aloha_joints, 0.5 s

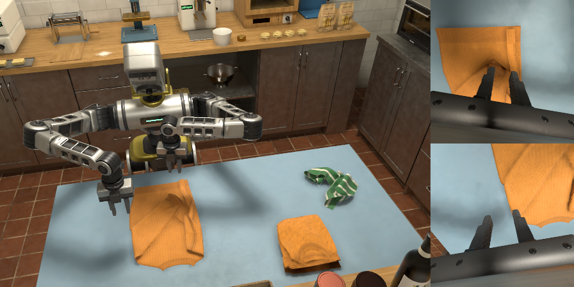R joints 117 37 -110 101 -72 82 -121, 450 -152 972, 4 0 -100, 0 100 0, 36. L joints 102 26 -85 130 -75 91 -90, 266 50 962, 0 0 -100, 25 97 0, 26. Torso joints 347. Base. Camera 1356 33 1932, -78 13 -62, 18 98 -2
[1.780, 0.450, -1.478, 2.268, -1.314, 1.589, -1.568, 0.24, 2.037, 0.653, -1.917, 1.757, -1.255, 1.432, -2.120, 0.33, 0.347, 0.000, 0.000, 0.000]

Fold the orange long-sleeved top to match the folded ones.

[1.780, 0.441, -1.474, 2.280, -1.307, 1.584, -1.550, 0.24, 2.031, 0.642, -1.916, 1.734, -1.259, 1.434, -2.131, 0.33, 0.347, 0.000, 0.000, 0.000]
